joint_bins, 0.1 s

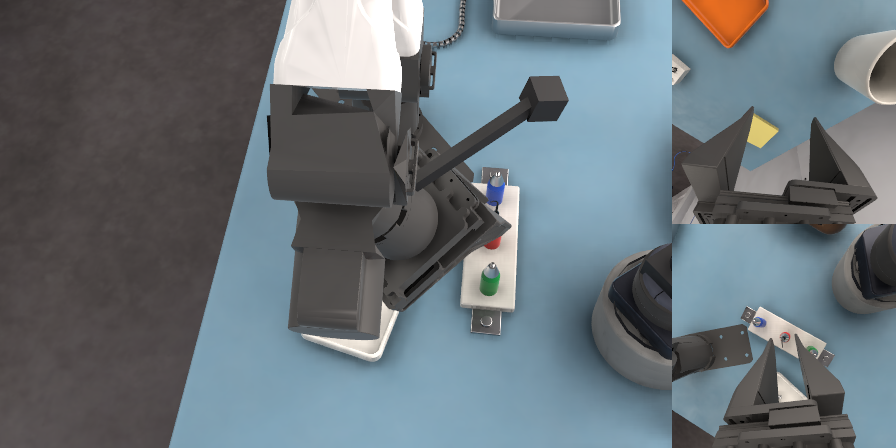R joints 51 -3 134 68 67 48, 68 -136 908, -50 1 -87, 1 100 1, 28. L joints 1 26 75 80 91 1, 397 296 959, -3 2 -100, 0 100 2, 75. Camera 334 140 1470, -24 -50 -83, -85 52 -7

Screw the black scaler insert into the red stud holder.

144 142 113 136 137 106 95 128 128 128 128 128 128 255
